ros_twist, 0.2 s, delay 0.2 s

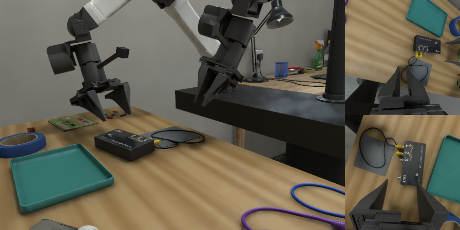R 440 -288 75, -8 36 -93, 97 24 1, 75. L 321 -100 120, 46 -13 -88, 38 -87 32, 16. Camera 686 341 243, -53 -81 -26, -83 56 -4

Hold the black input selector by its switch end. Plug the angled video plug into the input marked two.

right_twist: {linear: {x: 0.000, y: 0.000, z: 0.000}, angular: {x: 0.00, y: 0.00, z: 0.00}}
right_gripper: {position: 0.075}
left_twist: {linear: {x: 0.000, y: 0.000, z: 0.000}, angular: {x: 0.00, y: 0.00, z: 0.00}}
left_gripper: {position: 0.016}
